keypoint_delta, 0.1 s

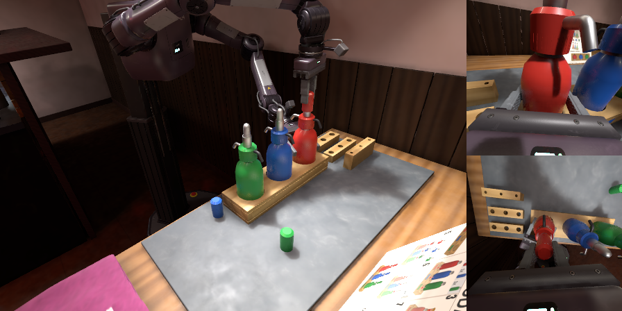R 202 303 785, -1 100 0, -63 0 -78, 32. L 204 483 780, 33 23 -92, -94 -1 -34, 78. Base. Camera 585, -4 53 85, 100 8 0

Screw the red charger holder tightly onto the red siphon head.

R500500499507501479497501524 L499500501516500504487499494 B500500500
